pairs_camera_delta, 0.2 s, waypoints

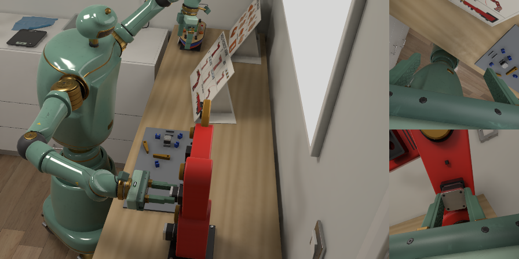R -65 186 1254, 99 11 -4, -11 71 -69, 34. L -46 -385 1859, -21 79 58, 28 62 -73, 110. Base. Camera 1128, 6 -81 -59

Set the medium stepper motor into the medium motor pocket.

R: position x=+5 y=+0 z=+0 rotation rx=+0.0 ry=+0.0 rz=-0.1 grip=-34 | L: position x=+0 y=+0 z=+0 | base forward=+0 left=+0 turn_left=+0.0
